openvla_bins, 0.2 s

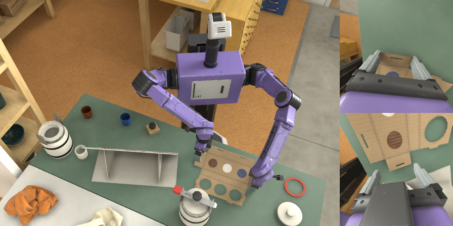R 158 192 1603, 1 59 81, -40 74 -54, 94. L 427 321 1567, 14 33 93, -37 89 -26, 83. Base. Camera 1485, 0 -59 -81

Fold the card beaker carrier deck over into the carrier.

128 128 128 128 128 128 255 130 126 132 73 109 142 190 128 128 128
